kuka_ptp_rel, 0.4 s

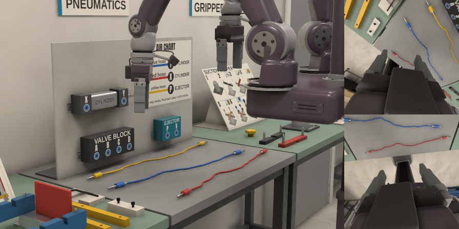R joints -34 1 6 130 0 43 34, 284 -40 346, 0 0 -100, 0 -100 0, 94. L joints 4 25 12 111 -6 32 29, 426 227 245, 0 5 -100, 48 -88 -4, 76. Torso joints 857. Base. Camera -421 1400 488, 53 -83 -18, -84 -54 0

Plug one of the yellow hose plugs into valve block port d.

R: PTP_REL {A1 -0.07, A2 -0.08, A3 0.00, A4 0.07, A5 -0.02, A6 -0.01, A7 0.08}
L: PTP_REL {A1 -4.42, A2 20.36, A3 0.41, A4 -20.22, A5 -8.83, A6 1.52, A7 31.98}
